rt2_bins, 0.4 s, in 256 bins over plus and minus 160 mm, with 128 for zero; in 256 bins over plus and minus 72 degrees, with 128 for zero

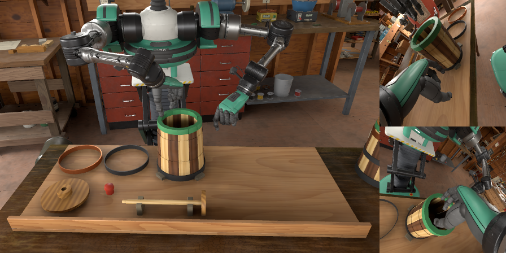R 473 5 1014, -7 7 -100, -79 60 10, 42, tips 14 11 125, 21 83 126, 5 54 119, -9 34 64, -20 35 59. L 419 219 895, 0 0 -100, -42 91 0, 31, tips 15 -11 125, 21 -82 125, 6 -32 97, -10 -35 64, -20 -35 58. Base. Camera 1305 -15 1440, -85 9 -52, 11 99 -1

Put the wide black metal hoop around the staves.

0 128 128 128 128 128 128 158 128 128 128 128 128 128 128 120 122 128 128 128 128 128 128 128 128 128 128 128 128 176 128 128 128 128 128 128 128 130 123 128 128 128 128 128 128 128 128 128
